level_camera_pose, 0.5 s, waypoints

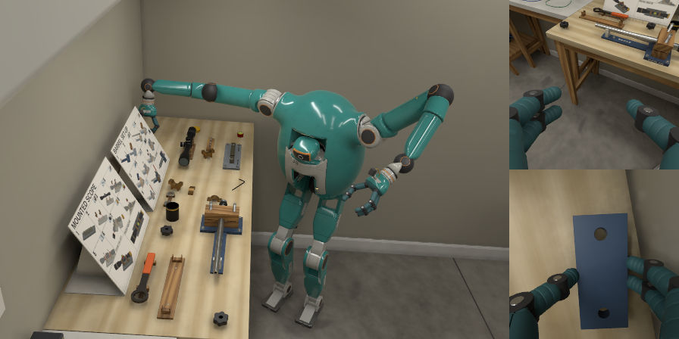R -449 1135 2245, -4 98 -19, -98 0 19, 50, tips 0 -25 145, 12 42 147, -12 42 146. L 420 983 1494, -74 57 -35, -42 2 91, 71, tips 0 45 145, 12 -44 147, -12 -44 146. Base. Camera 1186, 4 50 86, 100 -7 0
R388784811496598481402500519050t500500500i500500500m500500500 L605746623426557465458502591071t500500500i500500500m500500500 B500500500

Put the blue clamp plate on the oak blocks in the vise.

R388771811496598481402500518035t500524490i500481498m500479497 L605746623426557465458502591072t500501500m500499500
